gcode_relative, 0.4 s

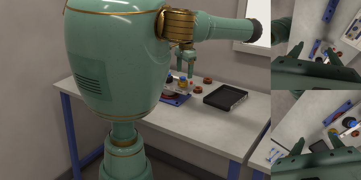R 343 -103 216, 0 0 -100, 46 89 0, 80. L 343 173 217, 0 0 -100, 99 16 0, 80. Base. Camera -816 -722 798, 70 55 -46, 61 -79 -3

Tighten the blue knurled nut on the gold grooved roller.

M2
